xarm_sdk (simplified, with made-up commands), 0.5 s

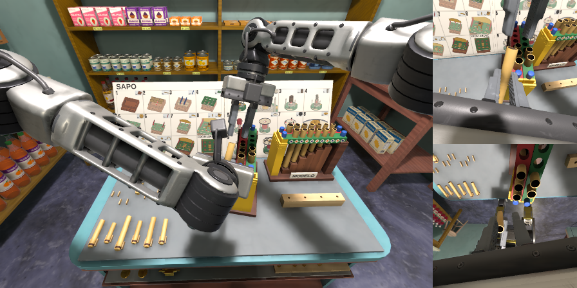R 497 -53 290, -38 19 -91, 8 -97 -24, 26. L 435 -24 245, 83 -17 -53, -27 -96 -12, 15. Base. Head 0 39. Camera 126 0 551, 78 0 -63, 0 -100 0
right.set_servo_cartesian([496.8, -52.8, 290.1, -165.4, 20.5, 9.8])
right.set_gripper_position(199)
left.set_servo_cartesian([434.8, -24.2, 244.5, -167.2, -56.9, -26.5])
left.set_gripper_position(118)
base.move(0.0, 0.0, 0.0)
head.move(0.0, 38.9)

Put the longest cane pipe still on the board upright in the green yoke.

right.set_servo_cartesian([479.9, -43.8, 304.3, -160.9, 27.1, 10.8])
left.set_servo_cartesian([434.9, -23.9, 244.4, -167.3, -56.8, -26.5])
left.set_gripper_position(88)
